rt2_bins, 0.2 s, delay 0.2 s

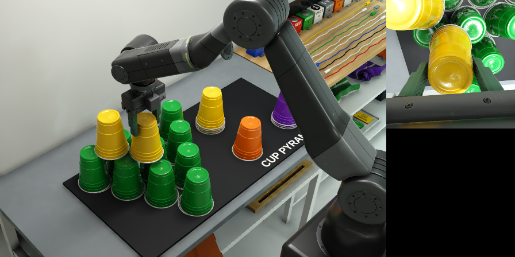R 638 129 241, 0 0 -100, 0 -100 0, 66. Base. Camera -198 806 1143, 53 -55 -65, -70 -71 2

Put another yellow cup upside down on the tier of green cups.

0 128 128 120 128 128 128 108 128 128 128
